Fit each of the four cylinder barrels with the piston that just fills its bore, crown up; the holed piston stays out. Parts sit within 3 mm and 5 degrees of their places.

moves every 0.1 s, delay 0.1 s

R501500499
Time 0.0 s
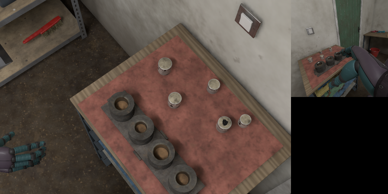C567 R411770323549563561587469462096t515488623i521606624m504606625r487607622l472604602e401681260

Rm500498500
Ri498500500m500481499r500489501l500498501
Ri496500500m500456485r500458494l502476507
Ri495500500m502445462r502437467l506446496
Rm502459456r503449447l507439468
Ri498500500m502482469r502476456l505461455
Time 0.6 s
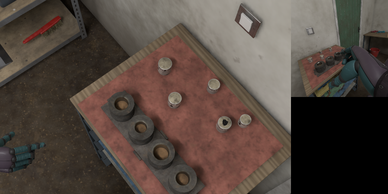C567 R411770323549563561587469462073t515488623i516605624m505548591r489543591l477550598e401681260

Rr501496479l501489465
Rm500499494l500501483
Rt500501500i500499500m500500495r500501495
R504501501t500511501i500489501r500501496l501500497
R511503504501499501500t500514501i500488501
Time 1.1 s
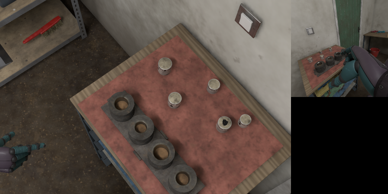C567 R412770323549563561587469462067t515491624i516601625m506544575r490540567l479539560e401681260

R523508509501498501500t500515501i500485501
R537514515502496502500t500503501i500496501
R549519520502495503500t500508501i500491501m500500499r500500499l500500499
R556522523502494504500t500504500i500496500m501500500r500500499l500500499
R559523524502493505500t500507500i500494500m500500499
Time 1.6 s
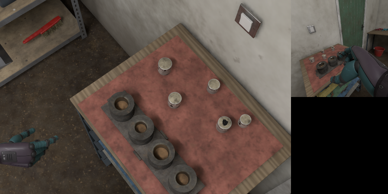C567 R426776330543563565590473466043t515506625i516585626m506544574r490540566l479539559e405681263

R560524525502493505500t500512499i500490499m500500497r500500497l500500498
R560524525502492505500t500500499i500501499m500500501r500500501l500500501
R559524525502492505500t500504499i500497499m500500501r500501500l500500501e511508522
R560524524502492505500t500494500i500506500m500500502r500500502
R560523524503492505500
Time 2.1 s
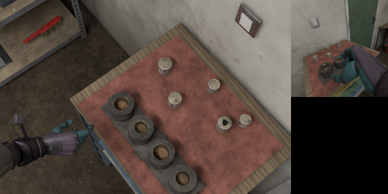C567 R451786342531564571595480475036t515512624i516581625m506544574r490540565l479539559e410683271

R560523525503492505500
R560523525503492505500
R560524525502492505500
R560524524502492505500
R560524524503492505500
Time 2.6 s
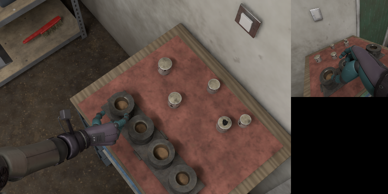C567 R476796354518563576598488486041t515508625i516585625m506544574r490540566l479539560e421690284

R561524524503492505500
R561524525503492504500
R560523525503493504500
R559523526503493504500
R559523525502493504500
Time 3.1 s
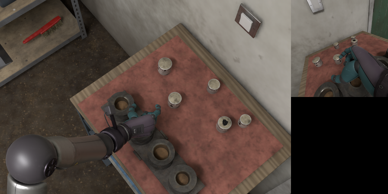C567 R500807365506561579600495496041t515508625i516585625m506544574r490540566l479539560e443702292

R556521524502494504500
R550519521502495503500e546531502
R540514516502496502500e536527500
R528509511502497501500e525520500
R516505507501498501500
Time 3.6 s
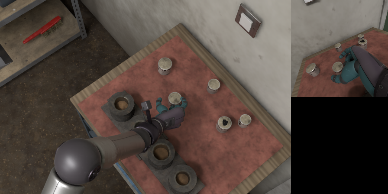C567 R520815373497559581600500504041t515508625i516585625m506544574r490540566l479539560e461713293

R508501503
hold
hold
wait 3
R499498498
hold
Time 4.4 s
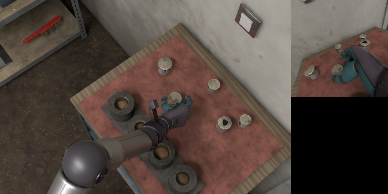C567 R522816374496559581600500504041t515508625i516585625m506544574r490540566l479539560e463715293

hold
hold
R499499499
R499502502
R499506504
R499513507
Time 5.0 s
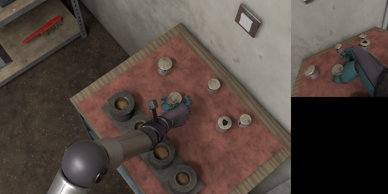C567 R521816375496559581600500505041t515508625i516585625m506544574r490540566l479539560e463715294

R499519508
R499521506
R499519503t500505500i500495500
R499514501
R500509499t500505500i500495500
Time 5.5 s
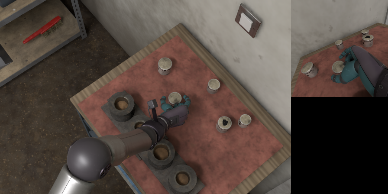C567 R521824378496559581600500504036t515511625i516582625m506544574r490540566l479539560e465722297

R500504499t500504500i500495500
Ri500495500
Rt500503500i500495500
Rt500504500i500495500
Rt500504500i499495500
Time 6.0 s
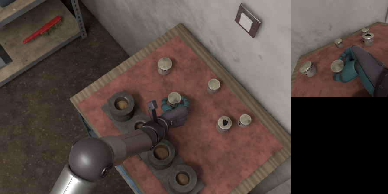C567 R521826378496559581600500504029t515516625i515575626m506544574r490540566l479539560e465723298

Ri500497500
Rt501510498i501490498m500500498r500501498l500500498
Rt501518497i502484496m500500497r500500497l501500497
R497496498501501500500t501519496i502482496m500500497r500500497
R492490497501502500500t501520496i502481496m500500497r500500497l501501497
R483479496501504500500m500500497r500500497
R472466494500506500500m500500497r500500497l500500498
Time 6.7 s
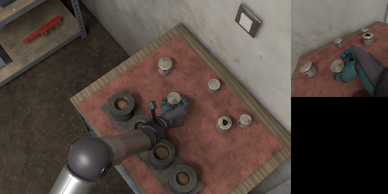C567 R520824377497558581600500503026t515517624i515574625m506544570r490540562l479540556e462721298

R461456493500509500500m500500497r500500497l500500498
R453452491500511500500e432459501
R448454490500513500500m500500497r500501497l500501498e425463499
R444459489500513500500e423468495
R440469488500513500500m500500497l500501498
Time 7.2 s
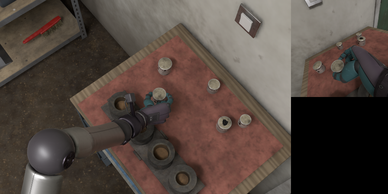C567 R503807375509558581599500489026t515517624i515574625m506544566r490541558l479540553e436704297

R437482488500513500500m500501498r499501499
R440495488500512500500
R448506490500510500500
R460511492500507500500m500500499r500501499l500501499
R473511494500504500500
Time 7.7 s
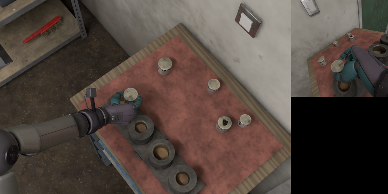C567 R479802370522558578596500472027t515517624i515574625m506545563r490542557l478541551e415701296

R484507496500502500500
hold
hold
hold
hold
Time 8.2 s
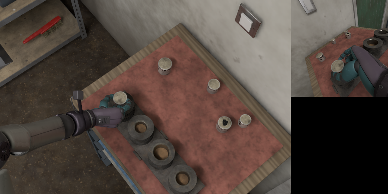C567 R474805369524559577595500470027t515517624i515574625m506545562r490542556l478542550e413702296

R499501499t503524495i503476494r500501500
R500504500t503526494i503475493
R500506500i503474493
R500506499i502475493
R499506499
R499506499t503529492i503472491
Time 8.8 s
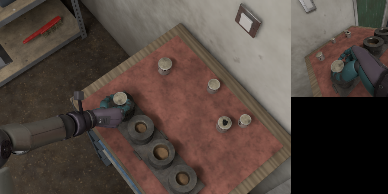C567 R474807370524559577595500470027t515517624i515573625m506545562r490543556l478542550e413704298

R499507499t504532491i505470490
R498510498500500499500t502532491i505469490
R498511498500500497500
R498511498499500496500
R498512498499500496500
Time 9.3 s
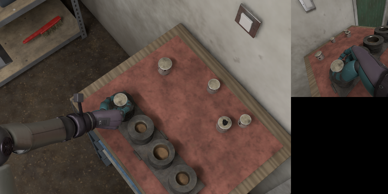C567 R474811369526558577595497470026t516518624i516573625m506545562r490543556l478542550e412707301

R499512498499500497500
R499512498499500498500
R499512498
R499509498
R499508498
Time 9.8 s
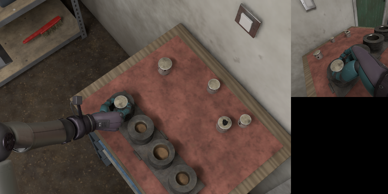C567 R474815369528558577595494469026t519518624i516574625m506545562r490543556l478542550e411711304

R499507499
hold
Rt496531491i503468489
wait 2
R500503500t497516497i501483496
R500499501499500502500t501500500i501500500
R501497501500500504500t500498500i500502500
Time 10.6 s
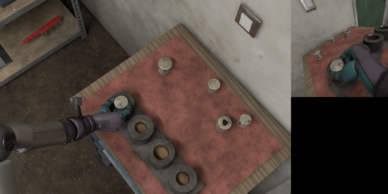C567 R474815369528557577595494470026t519518624i516574625m506545562r490543556l478542550e411711304

R501496500501500504500t500496500i500503500
R501495499501500503500t499490500i500509500m500499503r500499502l500499501
R500496498501500502500t497489500i500511500m500499507r500500504l501498505
Rt496493500i499507500m500498507r500499504l500498504
Rt497499500m500500506r500498506l501498506
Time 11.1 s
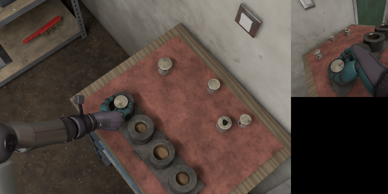C567 R474814370525558577595498470042t518507624i516585626m506543567r490542559l478540553e413709302

Rt498501500m500500505r500498505
Rr500499504l501500504
Rm500500503l500500502
Rr500500502
R500500498l500500501
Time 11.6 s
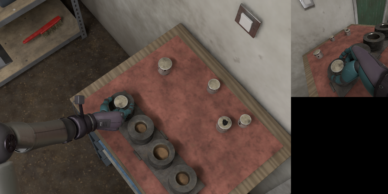C567 R474814370525558577595499470042t515507624i515586626m506543574r490540566l478539559e413709302

hold
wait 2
R503493501t500498500i500502500
R507486506e500495496
R517476516
R526472526500501500500
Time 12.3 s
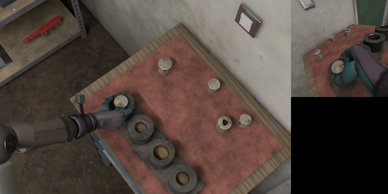C567 R476812371526558577595498470044t515506624i515588626m506543574r490540566l479539560e413708301

R535477536501502500500
R541488543501502500500
R544501546501503500500
R545509547502504500500
R545514546502504500500e531544524
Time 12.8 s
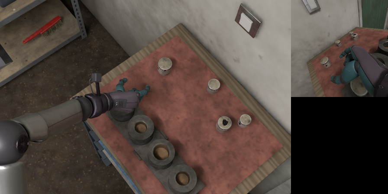C567 R491806388528558577594499467045t515506624i515588626m506543574r490540566l479539560e423715307

R544516544502504500500e533547522
R540516540e533547518
R534514534501502500500e532544514
R525511525501502500500e525535509
R517506517e517526506
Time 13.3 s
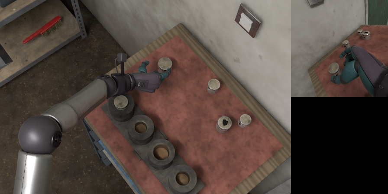C567 R509813406531556576593499462045t515506624i515588626m506543574r490540566l479539560e436733314

R509503509
hold
hold
hold
R499499498
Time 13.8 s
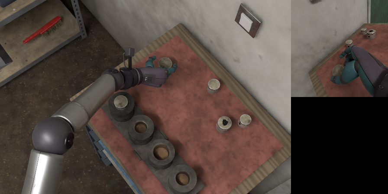C567 R512815409532556576592500461045t515506624i515588626m506543574r490540566l479539560e439736314

hold
R499501499
R500504502
R501510504
R502516506
R501520506
R501520504
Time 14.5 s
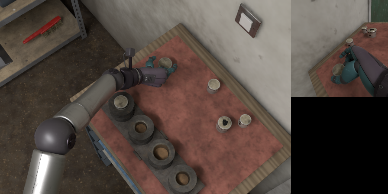C567 R512819411532556576592500461045t515506624i515588626m506543574r490540566l479539560e440742316

R500516501t500505500i500496500
R500511499
Ri500496500
R500502498t500504500i500495500
Rt500504500
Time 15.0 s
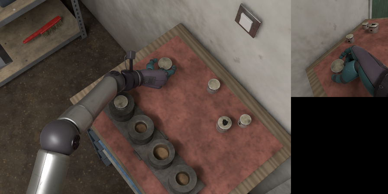C567 R512824412532556576592500461038t515510624i515584626m506543574r490540566l479539560e441746316

Ri500495500
Rt500503500i500495500
Rt500503500i500495500
Rt500504500i500499500
Ri500495500
Rt501511499i501488498m500500497r500500497l500500498
Rt501517497i502481496l501500497
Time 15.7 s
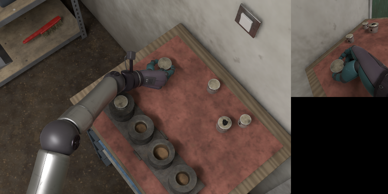C567 R513825412532556576592500461030t515515625i515577626m506543574r490540566l479539559e441746316

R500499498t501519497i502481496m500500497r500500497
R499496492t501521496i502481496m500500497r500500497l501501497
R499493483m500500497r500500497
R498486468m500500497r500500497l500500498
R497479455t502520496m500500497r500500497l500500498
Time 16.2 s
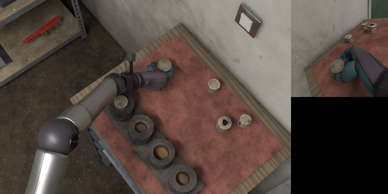C567 R512823408532556576592500461029t515516624i515576625m506543569r490540561l479540555e439741316

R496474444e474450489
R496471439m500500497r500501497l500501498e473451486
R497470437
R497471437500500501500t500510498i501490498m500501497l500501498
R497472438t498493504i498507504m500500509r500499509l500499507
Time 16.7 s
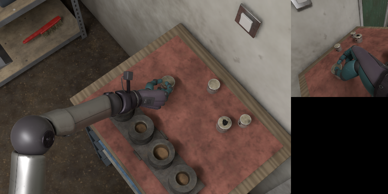C567 R511812384532556577592500462000t517536620i517556621m506543564r490541557l479541552e428720309

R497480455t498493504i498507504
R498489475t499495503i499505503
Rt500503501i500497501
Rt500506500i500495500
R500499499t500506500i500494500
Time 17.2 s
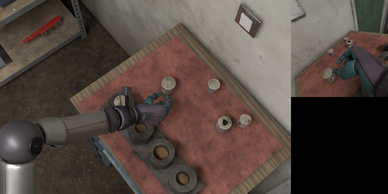C567 R510807373532556577592500462004t515533625i515560626m506543574r490540566l478540559e427712304

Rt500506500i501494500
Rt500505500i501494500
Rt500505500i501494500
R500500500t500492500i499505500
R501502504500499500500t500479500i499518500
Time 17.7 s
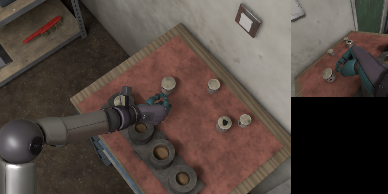C567 R510807373532556577592500462000t515538625i516553626m506543574r490540566l478540559e427712304

R503505511500498500500t500470500i498530500
R506510523500496500500t500475499i499526499
R508514531499495500500t500485499i500519498
R509516534499495500500i500509499
R509514530499495500500
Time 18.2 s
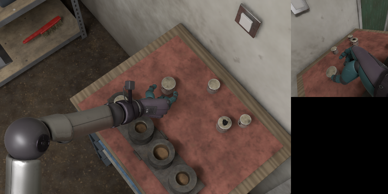C567 R513812383528557577594500466043t515507624i515586626m506543574r490540566l478540559e430719309

R506510523
R504505514
R502502506500499500500
hold
hold
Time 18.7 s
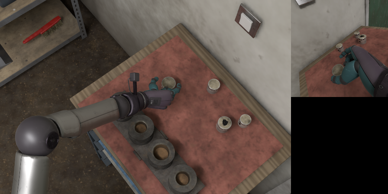C567 R515815389525557578595500470045t515506624i515588626m506543574r490540566l478540559e433724311

hold
R500502501
R501506504
R502513506
R502519507
R501520505
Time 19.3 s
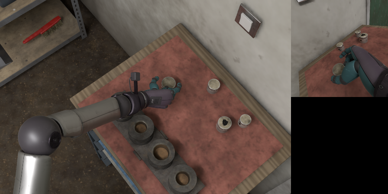C567 R515818391525557578595500470045t515506624i515588626m506543574r490540566l478540559e434728312

R500518502t500506501i500496500
R500513500
R500509499t500505500i500496500
Rt500503500i500496500
Ri500496500
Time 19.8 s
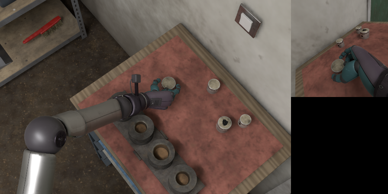C567 R515824393525557578595500470036t515512625i515583626m506543574r490540566l478540559e435733314

Rt500503500i500495500
Ri500495500
Rt500503500i500500499
Rt500504500i500502500
Rt500503500i500495500r500500499
Rt500510499i501487499m500500498r500500497l501500498
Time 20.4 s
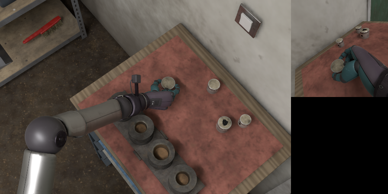C567 R515825392525557578595500470031t515516625i515581625m506543574r490540566l478540559e435733314

R500496495t501516497i502480497m500500497
R499491489t501518496i502481496m500500497r500500497l501500497e495492498
R497482478t501520496i502480496m500500497r500500497
R495471464500501500500t502520496m500500497l500500498
R494464451500502500500m500500497r500500497l500500498
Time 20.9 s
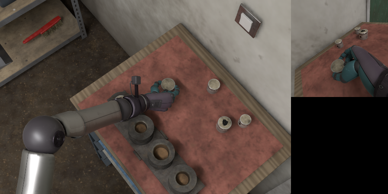C567 R515821388525557578595500470029t515516624i515577625m506543570r491540562l479540556e433727312

R493462442m500500497l500500498
R492463438500502500500m500500497r499500497l500501498
R492465436501503500500
R492468435501503500500m500500497r500501498l500501498
R492474433500503500500
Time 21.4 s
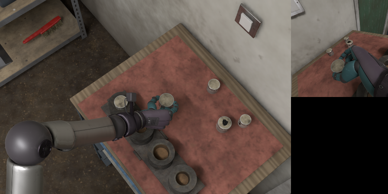C567 R512806364528557577594500466029t515516624i514577625m506543566r490540559l479541553e432705299

R492481431500503500500
R492491431m500501499r499501499l500501498e504474472
R492499436500502500500
R493506444
R494508457m500501499r500501499
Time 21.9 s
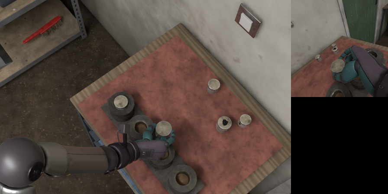C567 R509801336531557576593500463029t515516624i514577625m506544563r490541557l478542551e434695287

R496508470500501500500
R497505482
hold
hold
hold
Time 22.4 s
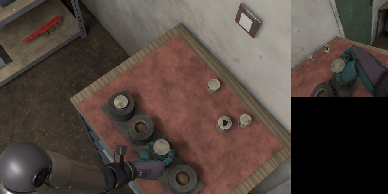C567 R508804326531557576593500462030t515516624i514577625m506545562r490542556l478542551e437695287

hold
R500501499t502525494i503475494r500501500
R501503499501500500500t502527494i503474494
R501505499i504474494
R500506499t502525494
R499506499i504475494
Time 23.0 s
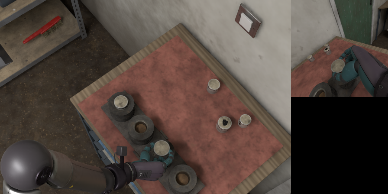C567 R508806327531557576593500462029t514517624i515576625m506545562r490543556l478542551e438696288

R499506499t503529493i503472493
R499508499t503531491i503469491
R499510498500500499500t503532491
R499511498499500498500
R499512498499500496500i505468491
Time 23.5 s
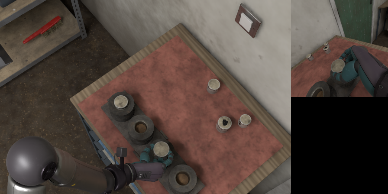C567 R508809327532557576592499462029t515517624i514576625m506545562r490543556l478542551e439700291

R498512498498500496500
R499512497499500496500
R499511497
R499512497
R499510498
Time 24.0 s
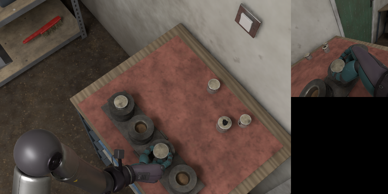C567 R508815327534556575592494462029t517517624i515577625m506545562r490543556l478542551e440706297

R499508498
R499507498499500500500t498531492
hold
hold
Rt496531491
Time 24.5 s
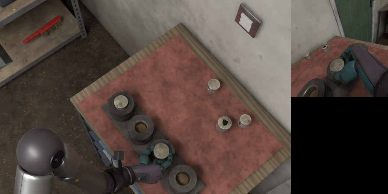C567 R508815326535555576592493462028t520517624i515577625m506545562r490543556l478542551e441707298

hold
Rt495531491
R499504499t497516497i502483497
R500501500t501500500i500499500
R501499500500500503500t500498500i500502500
R501496500501500504500t499496500i499504500
R500495499501500504500t498489500i499510500m500499503r500499502l500499501
Rt497488500i500511500m500499506r500498504l501498505
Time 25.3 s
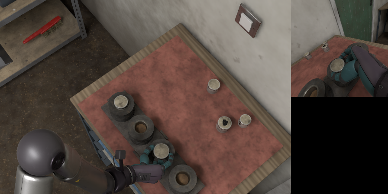C567 R508815327533556576592497462037t519512624i515582626m506545563r490543556l478542551e441705296

R499498498t497492500i500506500r500499503l500499504
Rt497498500m500500506r500499506l501498504
Rt498501500i500499500m500500506l500499504
Rt499502500r500499505l501499504
R500498500t499505500i499496500m500500503r500500503l500500503
